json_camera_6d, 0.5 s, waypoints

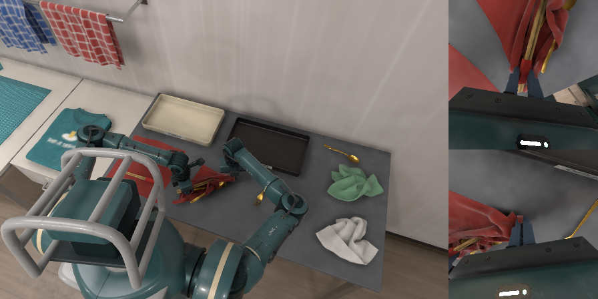R 41 111 1233, 4 56 83, 100 -9 2, 3. L -154 160 1205, 3 55 83, 37 77 -52, 17. Base. Camera 1122, -3 -56 -83
{"right": {"position": [0.041, 0.111, 1.233], "rotation": [-0.090, -0.824, 0.559, 0.995, -0.094, 0.021], "gripper": 0.003}, "left": {"position": [-0.154, 0.160, 1.205], "rotation": [0.928, -0.325, 0.185, 0.373, 0.768, -0.521], "gripper": 0.017}, "base": [0.000, 0.000, 0.000]}

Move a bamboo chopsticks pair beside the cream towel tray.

{"right": {"position": [0.044, 0.110, 1.233], "rotation": [-0.090, -0.824, 0.559, 0.995, -0.095, 0.021], "gripper": 0.005}, "left": {"position": [-0.160, 0.162, 1.204], "rotation": [0.927, -0.326, 0.186, 0.374, 0.768, -0.520], "gripper": 0.008}, "base": [0.000, 0.000, 0.000]}
